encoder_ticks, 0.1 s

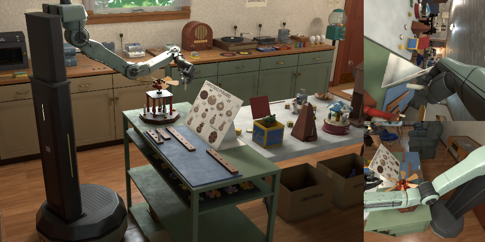R joints 15 47 61 -71 -104 12, 601 -369 1034, -75 -36 -56, 37 -92 10, 0, tips 19 44 148, 22 70 150, 8 54 76, -14 52 68. Torso joints 626. Base. Camera -1239 -1982 1772, 69 62 -38, 67 -74 1
2223,2585,2747,1243,859,2188,0,19,44,148,22,70,150,8,54,76,-14,52,68,626,0,0,2048

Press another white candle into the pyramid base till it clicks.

2174,2533,2778,1242,871,2210,0,22,69,138,26,45,139,8,54,75,-14,52,68,626,0,0,2048
